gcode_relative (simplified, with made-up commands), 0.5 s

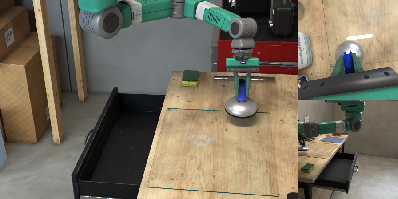R 504 -55 1011, 3 -33 -94, -99 -10 0, 26. Base. Camera 453 -1635 1820, -15 87 -47, 99 16 -4

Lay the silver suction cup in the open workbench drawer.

G91 G1 X0.0 Y0.0 Z0.0 A0.0 B0.0 C0.0 S0.0
M100 (base) -63.5 0.0 0.0
